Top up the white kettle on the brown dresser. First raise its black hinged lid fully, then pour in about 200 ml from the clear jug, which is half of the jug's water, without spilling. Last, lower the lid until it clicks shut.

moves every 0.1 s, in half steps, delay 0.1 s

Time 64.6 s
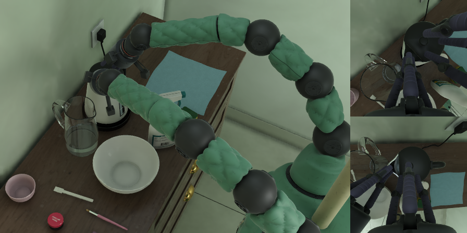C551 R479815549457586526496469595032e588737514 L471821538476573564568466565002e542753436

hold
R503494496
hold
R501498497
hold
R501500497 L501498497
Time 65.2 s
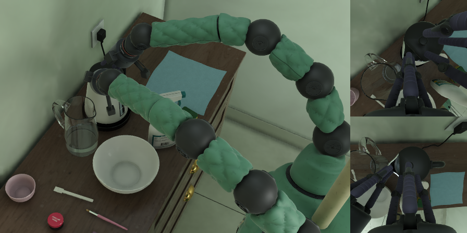C551 R479814549457586526496469595032e588737514 L471821538476573564568466565002e542752436

R498506501 L501502497
R493516504500502500500 L499508498502502499500
R489528509500504500500 L498514501
R485532511 L497518502502504499500
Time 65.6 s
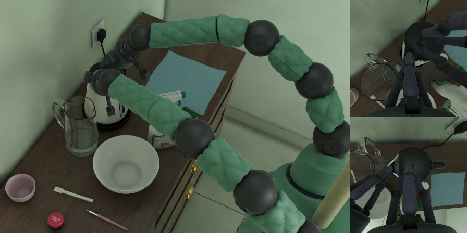C551 R478817550457586526496469595032e587739515 L471822538477573564568465564002e542754436

R486532508 L498518501
R488524507 L500516500
R491516505 L502512499
R495510503503500501468 L501508497
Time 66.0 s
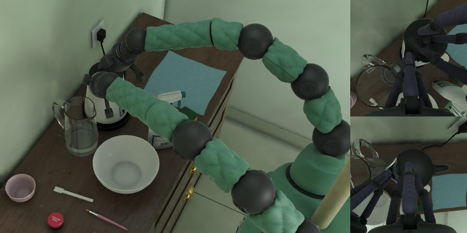C551 R476822551458587527497469595032e584743515 L470826539478573565569465563002e541756437

R498504501 L501506497
L501506497
R501498497500500500500 L501508497
R501498497 L501510497
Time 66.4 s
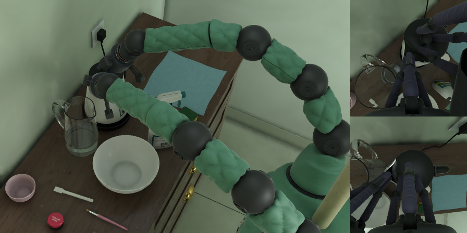C551 R476822552457586527497468595027e583744515 L470826539477573565569465563002e541756437

hold
hold
hold
hold
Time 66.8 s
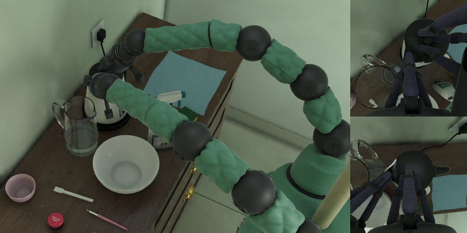C551 R475822552457586527497469595022e583744515 L470826539477572565569465563002e541757437

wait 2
R502498499
R502496499
R503494501498500501500
R504490503497500502500
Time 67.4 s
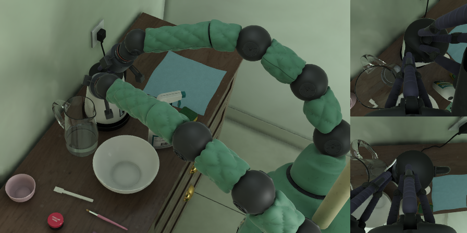C551 R475822552457586527497469595022e583744515 L470826539477572565569465563002e541757437

R504488503493500504500
R505484504490502506500
R506480506484502509500
R506476506479502512500
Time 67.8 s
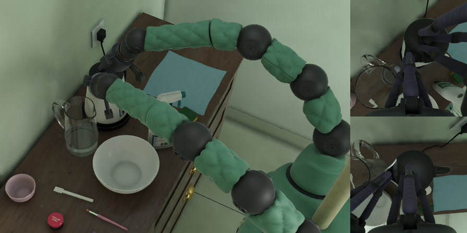C551 R475822552456587523498473596022e584743517 L470826539477572565569465563002e541756437

R507472508476502514500
R508470509476500514500 L504506495
R507478508475500512500 L505498493
R507480508476500511500 L506490490496502500500
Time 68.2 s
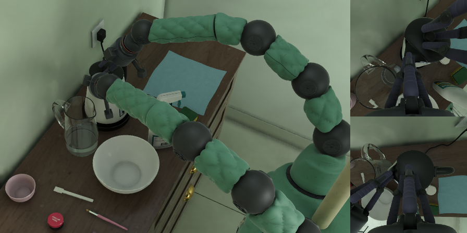C551 R476819553450586512499486599022e588742520 L470826539477572565569465563002e541756437

R507480508476500511500 L507478487494506501500
R506480510476502511500 L507466484491510505500
R506480510475502512500 L502462483488518511500
R507480512475502512500 L501472481485526515500
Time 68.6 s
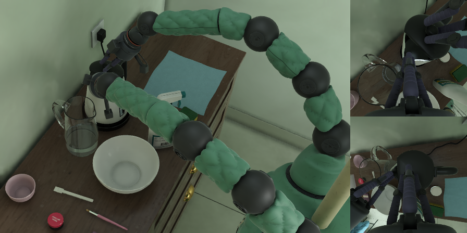C551 R477817555444583499499501600022e590742524 L470822537479575563573469561002e541754436

R507482512475500512500 L498484480480532518500
R507482512476500511500 L495490480479536521500
R510482513476500511500 L495494480478538522500
R510484513476502511500 L495494480478540522500
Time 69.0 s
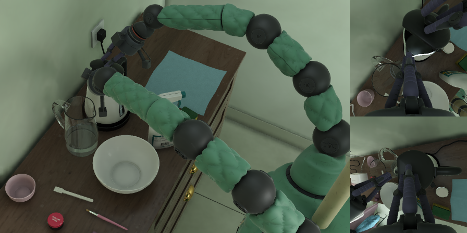C551 R478815556439579489499513599022e592743528 L470821535481578559584482551002e541754437

R508484514476502511500 L495494480478540522500
R508484514476502511500 L495496480478540522500
R509486516476502511500 L495494480478540522500
R509486516476502511500 L495496480476540523500
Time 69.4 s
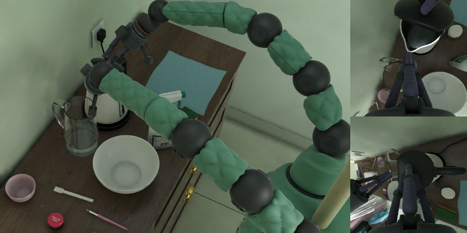C551 R479813558435573479498526596022e594745531 L469820532484583553594497533002e540756438

R511486515476500511500 L495494480477540524500
R511488515476500511500 L495496480478540522500
R511488515476500511500 L495494480478538522500
R509488516476502511500 L494496478478540522500
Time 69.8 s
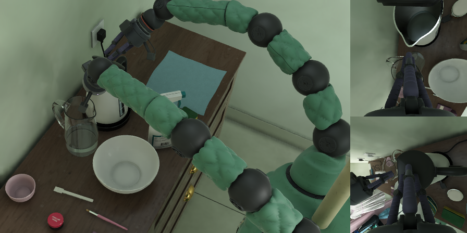C551 R480811561430564468495540591022e595748535 L468820529484588545599513508002e540758440

R510490517476502511500 L496496477479540523500
R510490517476502511500 L495496475479540523510
R510492517476502511500 L495500475476540523504
R510492517476500511500 L494502473476540523505
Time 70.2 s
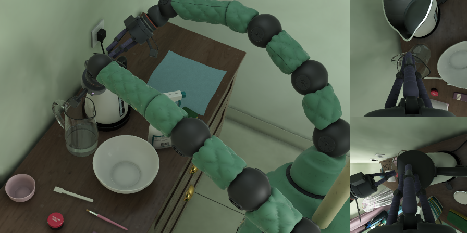C551 R481810563426555461493551586022e595753538 L467820526483591539596524487002e540758442

R510494517476500511500 L494504473476538523500
R510494517476500511500 L493504472479538523506
R511494515476502511500 L493502472479540523500
R511496515476502511500 L493504472478540522500
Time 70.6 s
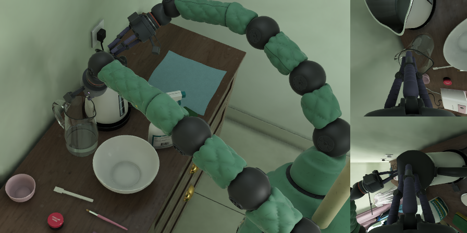C551 R482810566423544454489561578022e596758542 L465821523479593531588532464007e541757442

R511496515476502511500 L493504472478540522500
R511498515476502511500 L493504472478540522503
R511498515476500511500 L493504472478540522500
R511500515476500511500 L494502473476540523500
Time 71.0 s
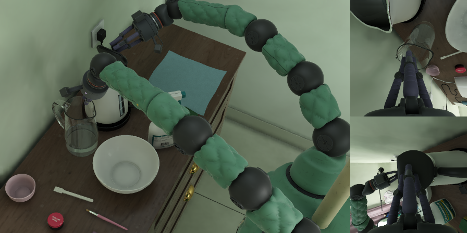C551 R484809569420533449485571569022e596764544 L464822519474593525573536442011e541755441

R511500515476500511500 L495504475476540523500
R510500513478500510500 L495504480479538523500
R508500509483500510500 L498506485479536521500
R506500506488500507500 L499508489481532520500
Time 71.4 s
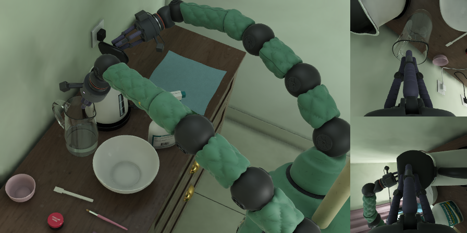C551 R485810571419521445480578559022e596771547 L463823516467592520554536424011e542753440

R504500503 L499504494485526515500
L500504496490518510500
L501502497494512506500
L503500496
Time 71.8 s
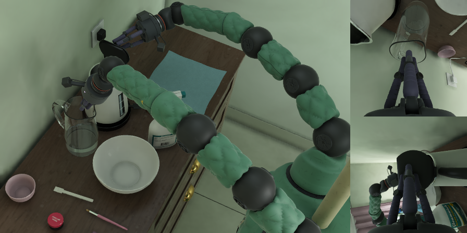C551 R485810572418516445478580556022e595773547 L463825515462591517540533415011e543752440

hold
hold
hold
L497506499
L492516502
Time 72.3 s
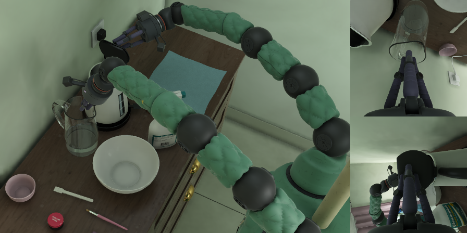C551 R485810572418516445478580555022e595773547 L463825515462591517538532413011e543752440

L482536505501498502500
L475552509
L470562512503498501500
L468566513503498501500
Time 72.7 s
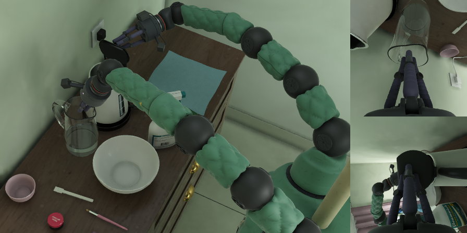C551 R485810572418516445478580555022e595773547 L460831517462591517539532414011e541760443

L472560511
L477554508
L482540505
L488528502
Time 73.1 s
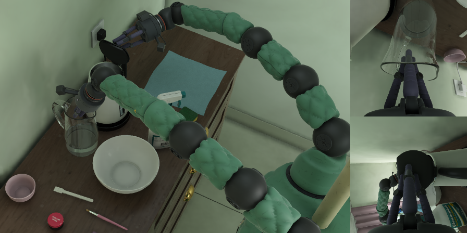C551 R485810572418516445478580555022e595773547 L455842519462591517540533414011e539771446

hold
hold
hold
hold
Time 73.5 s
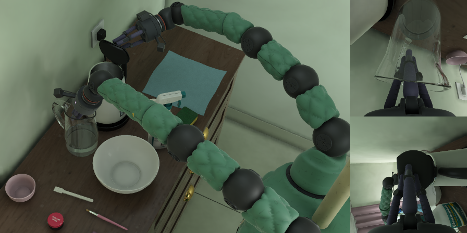C551 R485810572418516445478580555022e595773547 L454844519461591518539533414011e539773447

hold
L503496496500500500540
L503496496500500500540
L503496496500500500540
L503498496500500500540
L503496496500500500540
L503496496500500500535
